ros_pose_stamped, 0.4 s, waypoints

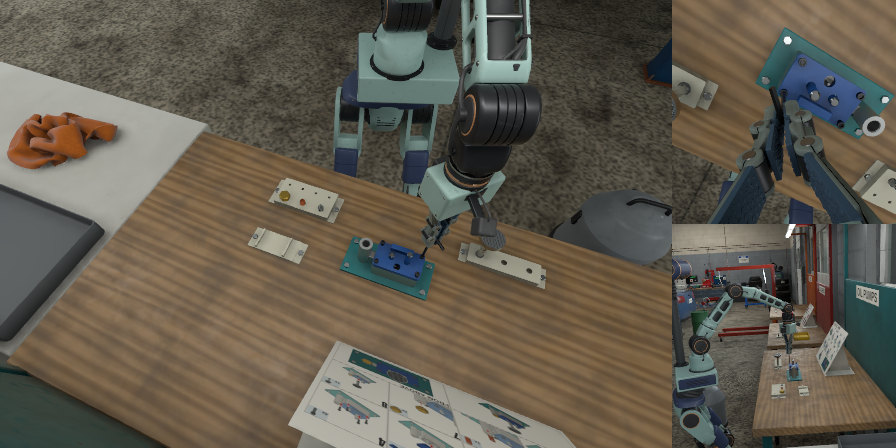R 583 32 148, 0 0 -100, 43 -90 0, 4. Base. Camera 888 -139 681, -52 -1 -85, -4 100 1
pose: {position: {x: 0.5826, y: 0.0324, z: 0.1482}, orientation: {x: -0.975, y: -0.222, z: 0.002, w: 0.000}}
gripper: {position: 0.0038}
base: {forward: 0.0000, left: 0.0000, turn_left: 0.000}

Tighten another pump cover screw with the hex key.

pose: {position: {x: 0.5831, y: 0.0321, z: 0.1544}, orientation: {x: -0.895, y: -0.446, z: 0.000, w: -0.002}}
gripper: {position: 0.0000}
